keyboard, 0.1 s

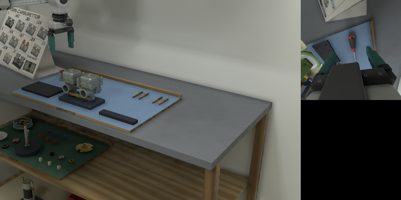R -389 546 1863, 0 100 1, 66 -1 75, 93. Base. Camera 705, 1 39 92, 100 -2 0

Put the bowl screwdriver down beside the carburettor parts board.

esc
